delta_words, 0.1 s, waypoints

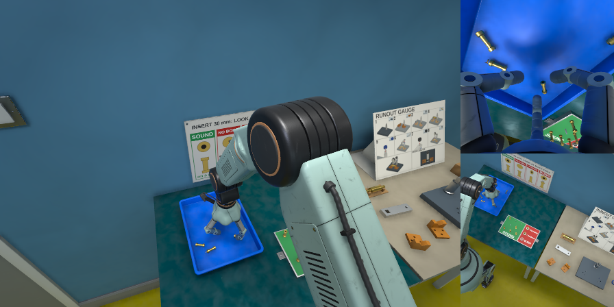R -12 689 439, 0 100 -1, 89 0 45, 53, tips 0 -30 134, 26 15 133, -38 22 147. Base. Camera 732, 0 63 78, 100 0 0

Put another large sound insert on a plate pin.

R right 3 up 1 near 4 cw 4 close 6t500503499i493496499m500500500 B500500500
